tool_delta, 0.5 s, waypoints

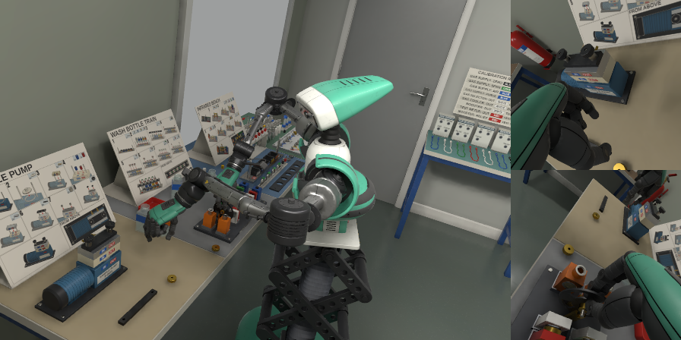R 15 784 1349, -2 100 -7, -48 -7 -88, 0, tips 15 39 124, 23 51 125, 7 53 125, -10 43 56, -22 42 51. L -163 747 1050, 0 100 -1, 93 0 37, 24, tips 14 -20 124, 15 -74 126, 7 -44 74, -10 -40 66, -22 -39 60. Base. Camera 882, 7 42 91, 99 -17 0

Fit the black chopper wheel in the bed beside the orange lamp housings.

R500499513t503512496i498492497m499494497r500499501l500500500 L500500500500500500499t500500500i500500500m500500500r500500500l500500500 B500500500
